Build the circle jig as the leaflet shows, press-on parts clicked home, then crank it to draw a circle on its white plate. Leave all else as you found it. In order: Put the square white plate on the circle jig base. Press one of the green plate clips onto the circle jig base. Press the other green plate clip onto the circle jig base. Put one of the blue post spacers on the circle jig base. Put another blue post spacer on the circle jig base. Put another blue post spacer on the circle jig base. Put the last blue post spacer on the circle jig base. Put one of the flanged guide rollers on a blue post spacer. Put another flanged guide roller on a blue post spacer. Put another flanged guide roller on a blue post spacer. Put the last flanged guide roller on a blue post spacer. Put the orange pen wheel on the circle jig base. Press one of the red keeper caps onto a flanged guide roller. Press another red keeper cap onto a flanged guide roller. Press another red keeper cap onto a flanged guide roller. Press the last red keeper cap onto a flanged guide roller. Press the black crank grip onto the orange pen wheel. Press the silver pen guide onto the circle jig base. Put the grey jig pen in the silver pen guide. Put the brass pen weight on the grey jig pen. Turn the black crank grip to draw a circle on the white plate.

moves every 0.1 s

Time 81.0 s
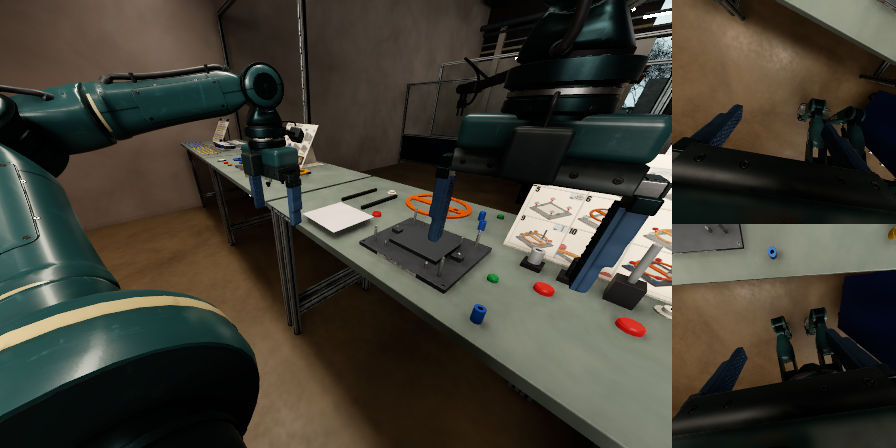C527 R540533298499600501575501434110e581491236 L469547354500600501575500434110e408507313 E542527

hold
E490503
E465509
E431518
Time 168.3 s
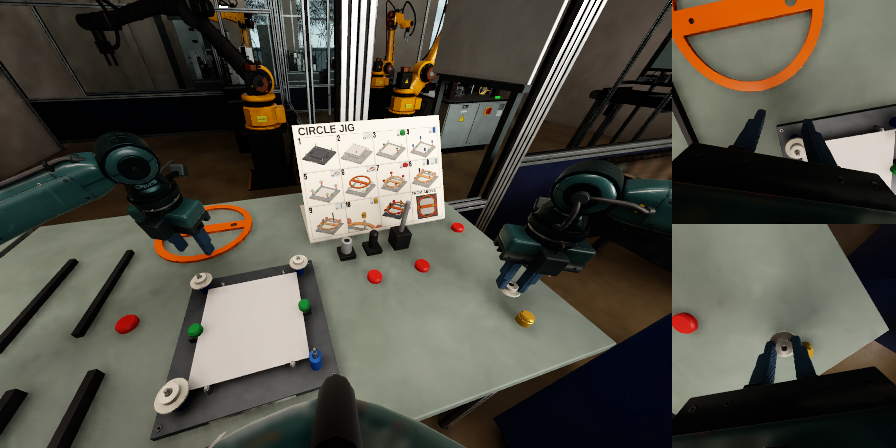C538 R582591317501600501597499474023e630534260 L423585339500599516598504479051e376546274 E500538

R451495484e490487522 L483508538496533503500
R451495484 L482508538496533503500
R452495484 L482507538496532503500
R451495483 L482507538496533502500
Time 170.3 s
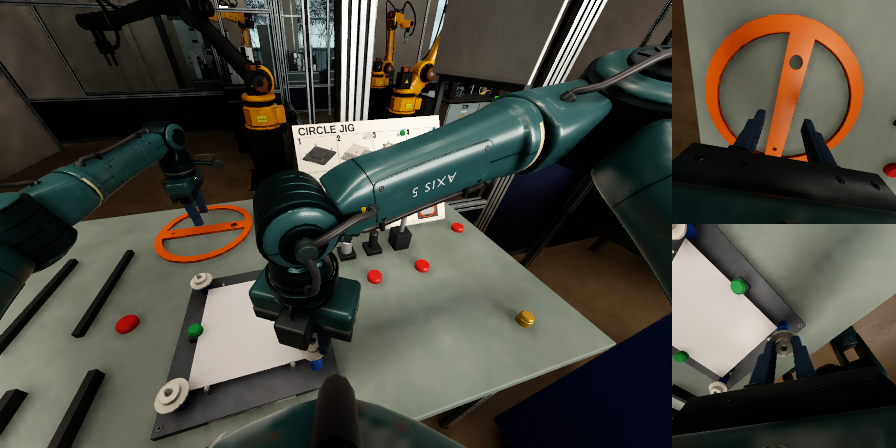C538 R491581287500600500597501474023e562511306 L405593375500600500524500403051e402543300 E500538

hold
hold
R500506501 L500507499
R500511501 L499515498
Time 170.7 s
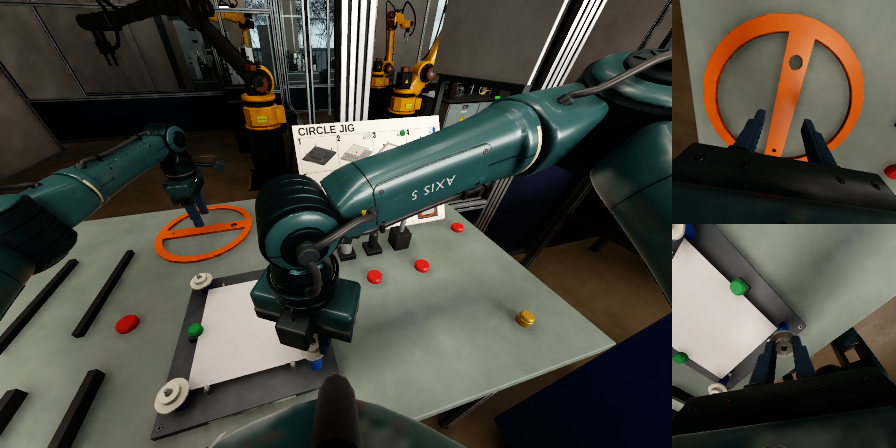C538 R491583287499600501597501474023e562512306 L405595375500600500524500403051e402544300 E500538

R500512500 L499520499
R499511500 L499521500
R500511500 L500518500
R500511500 L500513500
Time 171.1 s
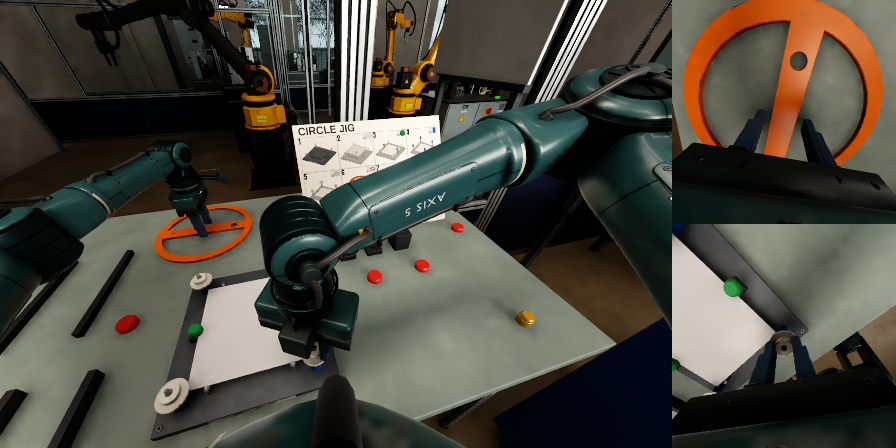C538 R491588288500600500597501474023e561514307 L405603375500600500524500403051e402548300 E500538

R500511500 L500507500
R500511499
hold
R499502499
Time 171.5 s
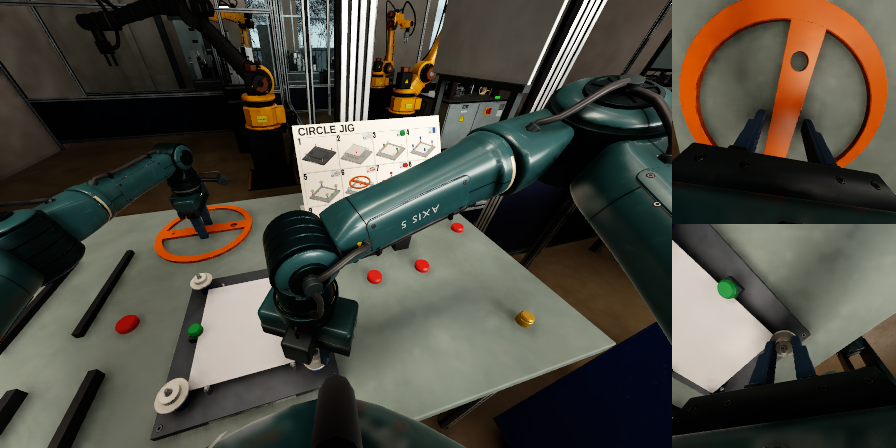C538 R491591288500600501597501474023e561516308 L405604375500600500524500403051e402549300 E500538

hold
hold
R500500500
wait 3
R500500500500500500528 L500501500500499500460
L500501500500499500460
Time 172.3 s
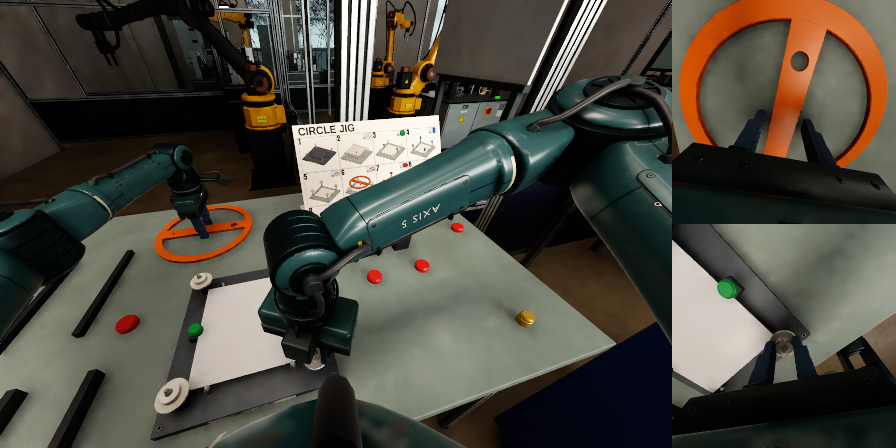C538 R491591288499600501597501474029e561516308 L405604375500600500525501403046e402549300 E500538

L500501500500500500460
L500501500500500500460
hold
hold
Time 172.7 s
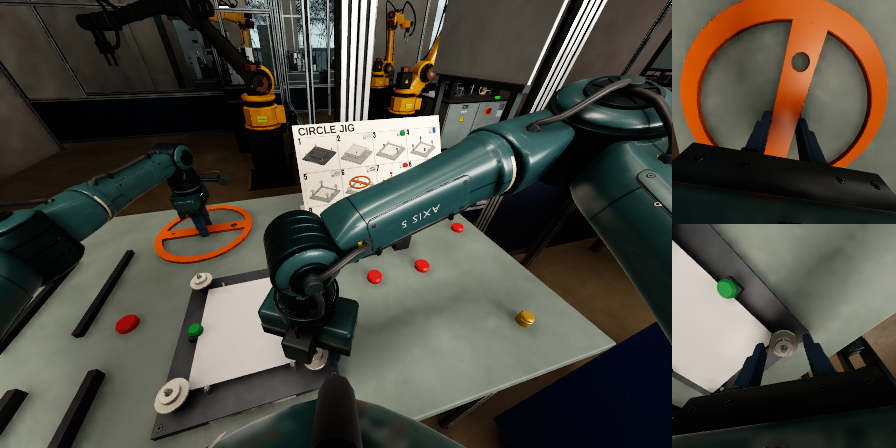C538 R491591288499600501597501474051e561516308 L405604375500600500525501403034e402549300 E500538

R499496500 L500496500
R499485499 L499484500
R505479504 L501469498
R518485515 L506457493
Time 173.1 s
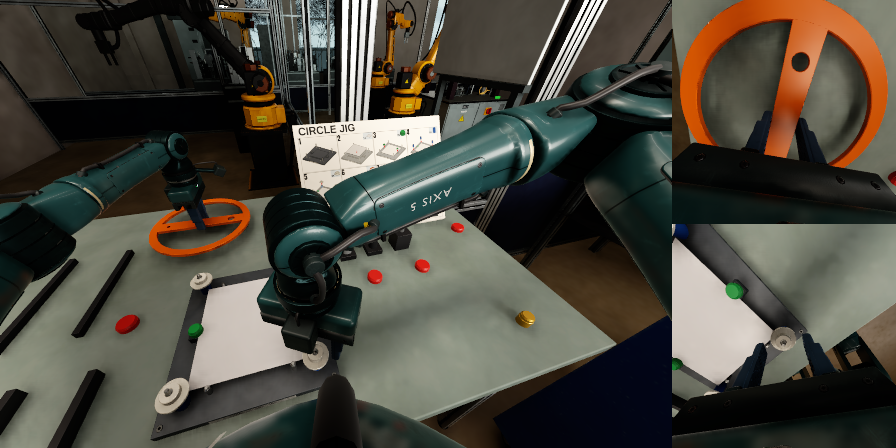C538 R493585289499600501597501474051e563514307 L406595374500600501525501403034e401546299 E500538

R530494526 L513457485
R536503531 L522469473
R537507533 L529482463499499500500
R537508533 L532493458499498500500e477503480
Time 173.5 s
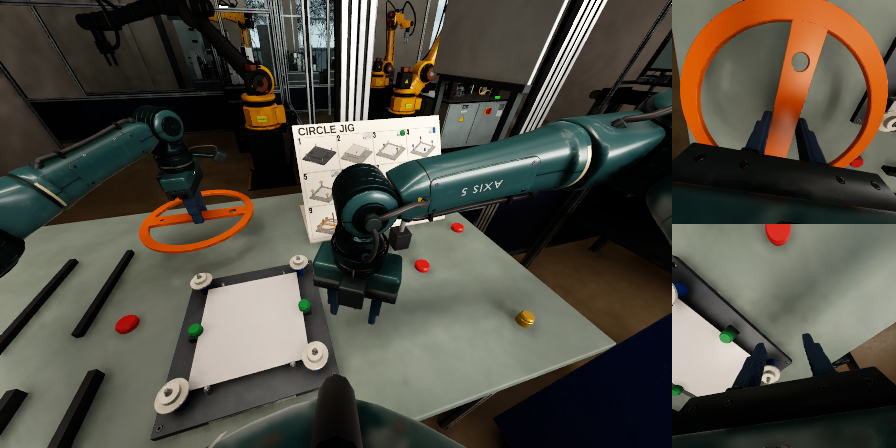C538 R508586303499600500597501474051e580517304 L416583362499600501526501403034e392543293 E500538

R539509534 L533499457499498499500e481502483
R538509534 L533501457499498499500e484503484
R537509533 L534502458
R538508534 L534502458499499499500
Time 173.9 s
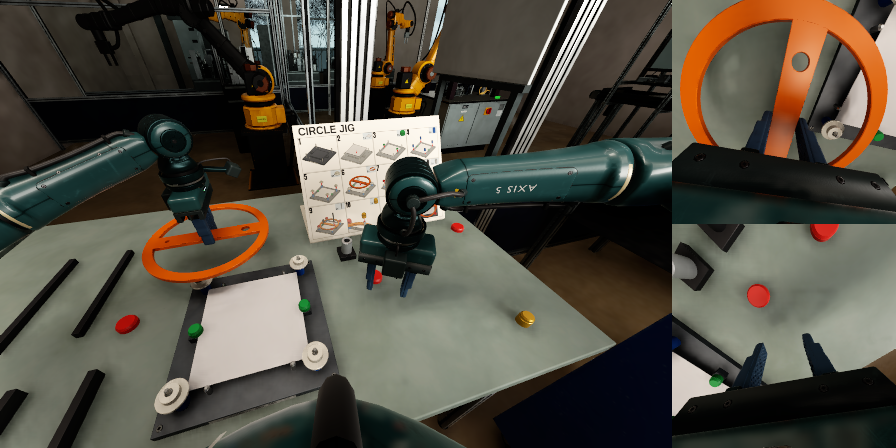C538 R525590318499600500597501474051e596523299 L431584343500600501528501404034e385544286 E500538

R538508534e522506487 L534501457499498499500
R538508534 L533501457
R537508533 L534501458499499500500
R536509532 L534501458499498500500
